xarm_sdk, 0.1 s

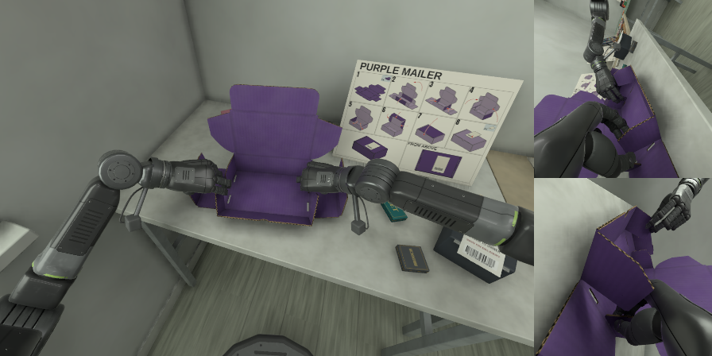R 546 -97 32, 62 1 -78, 6 100 6, 0, tips 15 42 124, 24 54 125, 6 54 125, -10 43 56, -22 42 51. L 477 159 80, 50 -21 -84, 5 98 -21, 26, tips 15 -26 125, 24 -68 125, 6 -68 125, -10 -40 66, -21 -39 60. Base. Head 3 44. Camera 109 5 544, 67 4 -74, 5 -100 0
right.set_servo_cartesian([546.1, -96.5, 32.0, 175.9, 38.4, 174.2])
right.set_gripper_position(0)
right.move_thumb(15.1, 41.9, 124.0)
right.move_index(24.2, 53.8, 125.4)
right.move_middle(5.7, 53.8, 124.8)
right.move_ring(-10.1, 43.2, 55.7)
right.move_little(-22.1, 41.8, 50.7)
left.set_servo_cartesian([476.6, 158.6, 80.5, -166.2, 29.7, -176.2])
left.set_gripper_position(233)
left.move_thumb(14.8, -26.3, 124.5)
left.move_index(23.7, -67.6, 125.4)
left.move_middle(6.0, -67.5, 125.0)
left.move_ring(-9.6, -40.2, 66.2)
left.move_little(-21.5, -39.2, 60.0)
base.move(0.0, 0.0, 0.0)
head.move(3.0, 44.0)

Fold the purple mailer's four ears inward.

right.set_servo_cartesian([547.0, -98.4, 27.7, 176.4, 37.9, 174.2])
right.move_thumb(24.4, 75.1, 105.9)
right.move_index(20.4, 38.7, 118.6)
right.move_middle(4.9, 38.6, 116.6)
right.move_ring(-10.4, 42.6, 56.0)
right.move_little(-21.4, 41.9, 51.4)
left.set_servo_cartesian([481.1, 157.3, 73.7, -166.3, 29.9, -176.3])
left.set_gripper_position(228)
left.move_thumb(15.2, -26.8, 124.1)
left.move_index(23.6, -67.1, 125.0)
left.move_middle(6.0, -67.6, 125.0)
left.move_ring(-10.2, -40.1, 66.1)
left.move_little(-21.3, -39.2, 60.2)
base.move(0.0, 0.1, 0.0)
